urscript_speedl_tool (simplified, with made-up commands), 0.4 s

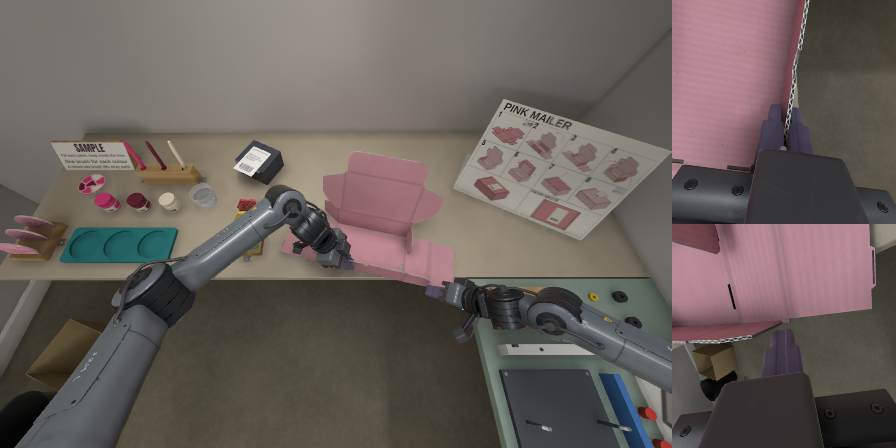R 267 720 171, -41 84 36, 84 50 -20, 0. L 36 704 246, 48 86 -15, -23 -4 -97, 7. Base. Head 0 62. Camera 752, 0 88 47, 100 0 0

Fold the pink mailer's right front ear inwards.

right: speedl(in_tool([0.122, -0.065, 0.073, -0.01, -0.12, 0.00]), a=5)
right: rq_move(255)
left: speedl(in_tool([0.000, 0.000, 0.000, 0.00, 0.00, 0.00]), a=5)
left: rq_move(255)
set_base([0.000, 0.000, 0.000])
set_head([0.00, 0.00])
